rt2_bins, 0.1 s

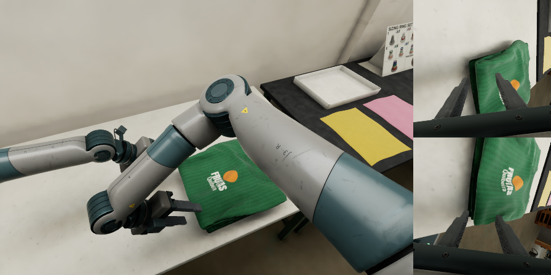R 372 53 121, 27 -61 -74, 30 -68 67, 60. L 549 131 121, 26 -61 -75, 30 -68 66, 60. Base. Head 0 48. Camera 134 4 738, 67 0 -75, 0 -100 0

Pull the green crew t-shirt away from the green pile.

0 128 127 127 129 128 128 136 129 127 127 128 128 128 135 128 128 128 128 128
